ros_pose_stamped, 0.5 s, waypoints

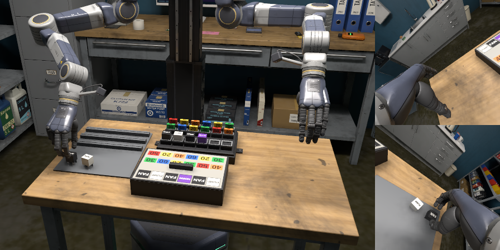R 579 -236 941, 0 0 -100, 100 -4 0, 36, tips 15 21 124, 24 72 125, 7 71 125, -10 40 66, -21 39 60. L 548 455 1071, 0 -1 -100, -100 -1 0, 96, tips 15 12 123, 21 -106 124, 4 -106 125, -13 -107 122, -28 -104 102. Base. Camera 1526 317 1566, -87 -16 -46, -19 98 0
right_pose: {position: {x: 0.5792, y: -0.2364, z: 0.9412}, orientation: {x: 0.720, y: 0.694, z: 0.001, w: 0.000}}
right_gripper: {position: 0.0356}
right_thumb: {thumb_x: 0.0152, thumb_y: 0.0209, thumb_z: 0.1242}
right_index: {index_x: 0.0237, index_y: 0.0716, index_z: 0.1253}
right_middle: {middle_x: 0.0066, middle_y: 0.0714, middle_z: 0.1254}
right_ring: {ring_x: -0.0099, ring_y: 0.0403, ring_z: 0.0656}
right_little: {little_x: -0.0214, little_y: 0.0388, little_z: 0.0596}
left_pose: {position: {x: 0.5479, y: 0.4547, z: 1.0712}, orientation: {x: 0.712, y: -0.702, z: 0.001, w: 0.004}}
left_gripper: {position: 0.0960}
left_thumb: {thumb_x: 0.0151, thumb_y: 0.0120, thumb_z: 0.1231}
left_index: {index_x: 0.0211, index_y: -0.1057, index_z: 0.1242}
left_middle: {middle_x: 0.0040, middle_y: -0.1062, middle_z: 0.1253}
left_ring: {ring_x: -0.0125, ring_y: -0.1069, ring_z: 0.1215}
left_little: {little_x: -0.0281, little_y: -0.1044, little_z: 0.1022}
base: {forward: 0.0000, left: 0.0000, turn_left: 0.000}

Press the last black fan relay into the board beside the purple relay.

right_pose: {position: {x: 0.5792, y: -0.2364, z: 0.9212}, orientation: {x: 0.717, y: 0.697, z: -0.001, w: 0.004}}
right_gripper: {position: 0.0204}
right_thumb: {thumb_x: 0.0153, thumb_y: 0.0274, thumb_z: 0.1242}
right_index: {index_x: 0.0237, index_y: 0.0619, index_z: 0.1253}
right_middle: {middle_x: 0.0065, middle_y: 0.0617, middle_z: 0.1254}
right_ring: {ring_x: -0.0100, ring_y: 0.0411, ring_z: 0.0649}
right_little: {little_x: -0.0212, little_y: 0.0388, little_z: 0.0596}
left_pose: {position: {x: 0.5482, y: 0.4552, z: 1.0707}, orientation: {x: 0.712, y: -0.702, z: 0.001, w: 0.004}}
base: {forward: 0.0005, left: -0.0004, turn_left: 0.000}
